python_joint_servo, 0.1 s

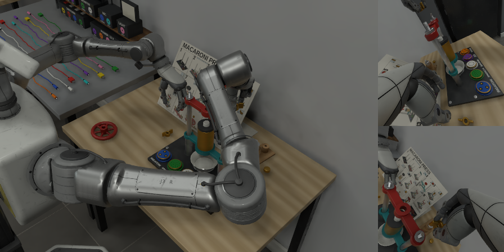R joints 74 78 -53 121 81 -69 40, 628 -260 1104, 1 -1 -100, 91 41 1, 11, tips 16 34 134, 26 61 135, 6 63 135, -11 47 60. L joints 65 45 -55 104 89 -64 -5, 628 37 927, -10 -3 -99, -28 96 0, 49, tips 13 -18 134, 26 -83 135, 7 -84 135, -11 -44 71. Torso joints 662. Base. Camera -134 -847 1869, 52 53 -67, 73 -68 2
right.servo_j([1.296, 1.370, -0.922, 2.117, 1.408, -1.209, 0.693])
right.gripper.move(0.011)
right.move_thumb(0.016, 0.034, 0.134)
right.move_index(0.026, 0.061, 0.135)
right.move_middle(0.006, 0.063, 0.135)
right.move_ring(-0.011, 0.047, 0.060)
left.servo_j([1.143, 0.781, -0.953, 1.819, 1.548, -1.119, -0.083])
left.gripper.move(0.049)
left.move_thumb(0.013, -0.018, 0.134)
left.move_index(0.026, -0.083, 0.135)
left.move_middle(0.007, -0.084, 0.135)
left.move_ring(-0.011, -0.044, 0.071)
torso.move(0.662)
base.move(0.000, 0.000, 0.000)

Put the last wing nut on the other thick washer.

right.servo_j([1.276, 1.400, -0.915, 2.202, 1.391, -1.213, 0.782])
right.gripper.move(0.000)
right.move_thumb(0.015, 0.054, 0.127)
right.move_index(0.024, 0.050, 0.132)
right.move_middle(0.006, 0.054, 0.131)
right.move_ring(-0.011, 0.046, 0.060)
left.servo_j([1.101, 0.766, -0.982, 1.786, 1.579, -1.107, -0.307])
left.move_index(0.025, -0.083, 0.135)
left.move_middle(0.007, -0.083, 0.136)
left.move_ring(-0.011, -0.043, 0.071)
torso.move(0.663)
